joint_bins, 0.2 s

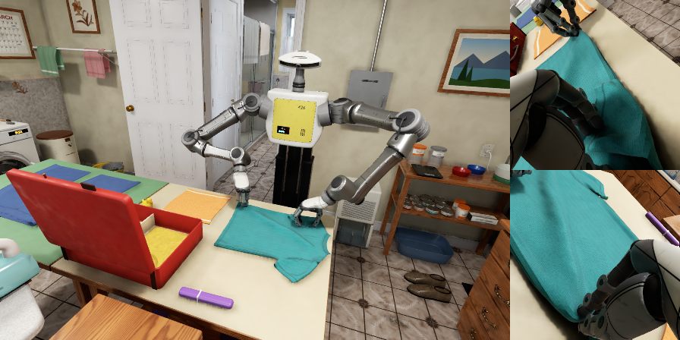R joints 31 54 -69 135 12 -68 63, 477 -131 852, 4 2 -100, 89 46 4, 0, tips 16 39 135, 26 51 135, 7 52 137, -11 47 60. L joints 83 61 -128 107 -9 14 70, 503 170 841, 0 -2 -100, -4 100 -2, 43, tips 14 -21 134, 25 -80 135, 6 -80 135, -11 -81 131. Torso joints 752. Base. Camera 1495 225 1497, -88 -27 -40, -31 95 4

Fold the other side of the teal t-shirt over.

128 128 128 128 128 128 128 0 128 128 128 128 128 128 128 128 128 128 128 128 128 127 128 128 128 127 129 83 129 125 128 128 132 128 128 132 128 128 132 128 128 128 128 128
